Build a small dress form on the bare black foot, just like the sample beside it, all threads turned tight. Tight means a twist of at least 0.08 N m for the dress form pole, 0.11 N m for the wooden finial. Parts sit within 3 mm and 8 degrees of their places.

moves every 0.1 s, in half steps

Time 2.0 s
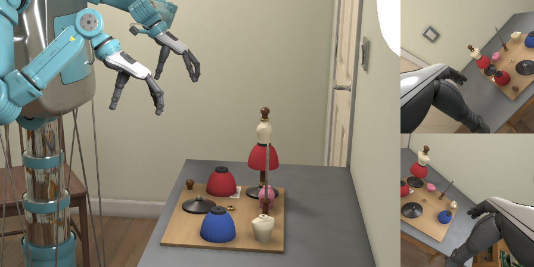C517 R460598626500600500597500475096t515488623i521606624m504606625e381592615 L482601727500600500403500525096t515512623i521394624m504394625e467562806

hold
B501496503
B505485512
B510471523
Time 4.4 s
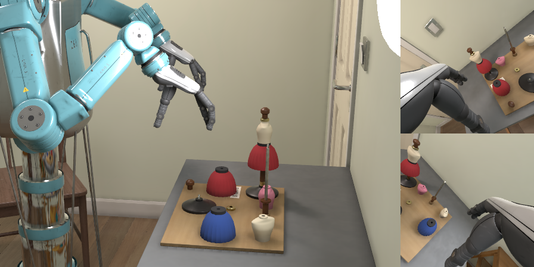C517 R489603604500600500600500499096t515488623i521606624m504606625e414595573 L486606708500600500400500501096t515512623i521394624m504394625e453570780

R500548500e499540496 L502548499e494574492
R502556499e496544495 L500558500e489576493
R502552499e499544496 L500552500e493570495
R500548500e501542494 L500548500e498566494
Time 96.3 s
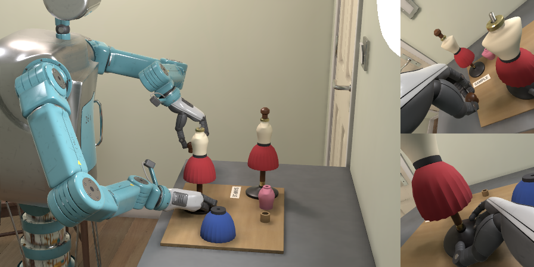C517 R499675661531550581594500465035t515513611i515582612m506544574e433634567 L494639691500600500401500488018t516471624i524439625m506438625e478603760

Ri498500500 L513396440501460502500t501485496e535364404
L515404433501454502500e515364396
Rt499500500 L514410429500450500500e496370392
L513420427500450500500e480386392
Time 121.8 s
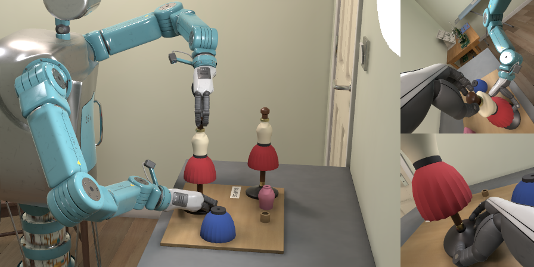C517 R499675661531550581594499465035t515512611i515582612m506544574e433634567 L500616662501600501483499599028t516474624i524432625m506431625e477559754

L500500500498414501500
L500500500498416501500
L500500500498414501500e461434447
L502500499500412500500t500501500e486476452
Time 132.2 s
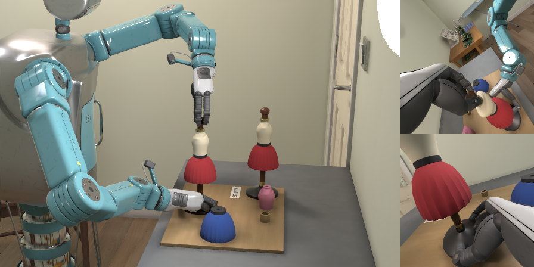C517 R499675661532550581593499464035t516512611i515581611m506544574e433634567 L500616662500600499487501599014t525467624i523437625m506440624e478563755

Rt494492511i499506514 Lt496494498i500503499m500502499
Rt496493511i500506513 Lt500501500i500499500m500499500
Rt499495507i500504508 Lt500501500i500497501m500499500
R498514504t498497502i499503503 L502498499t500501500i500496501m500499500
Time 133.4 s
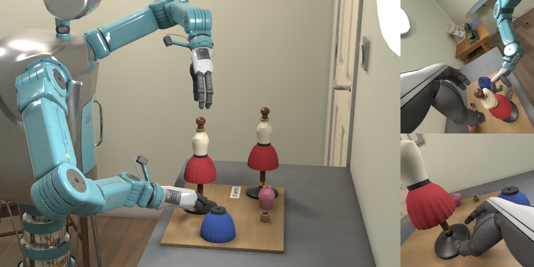C517 R494669649530551581594500465031t516516624i516580626m506544572e426625558 L500603672501600500475500597068t517494624i524410625m506412625e472555764

R485456460490500503500 L502476590501464502500
R490440466484500506500 L501480577500470500500e456482563
R491434474478500508500 L501486554500478500500e465484542
R491434476478500508500 L500492534501486502500
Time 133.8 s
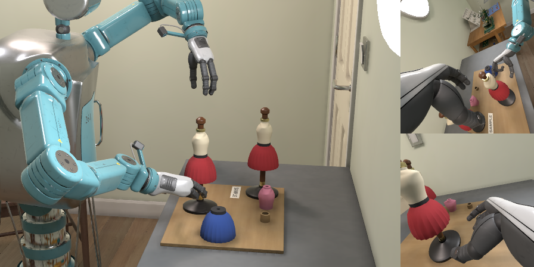C517 R491658642529560575593500464046t514505623i515589624m506544574e425613551 L500599688500600499454501589070t516496624i524410625m506411625e464551777

R493450482484500506500
R497470490491500505500 L501500504
R499488496
hold
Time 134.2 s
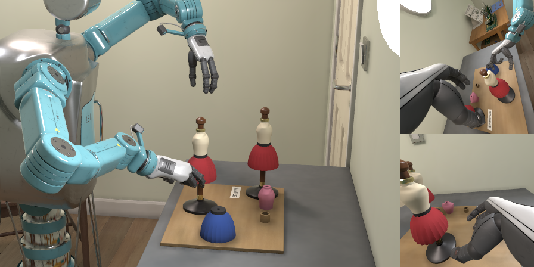C517 R490651639526567570593500464046t514505623i515589624m506544574e425607549 L500599690500600500452500588070t516496624i524410625m506411625e463551778

R500500500
hold
hold
hold
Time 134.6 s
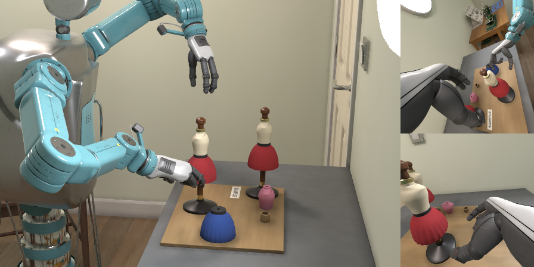C517 R490651639526567570593500464046t514505623i515589624m506544574e425607549 L500599690500600500452500588070t516496624i524410625m506411625e463551778

hold
hold
hold
hold
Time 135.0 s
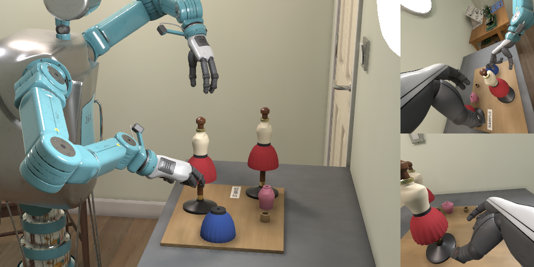C517 R490651639526567570593500464046t514505623i515589624m506544574e425607549 L500599690500600500452500588070t516496624i524410625m506411625e463551778

done
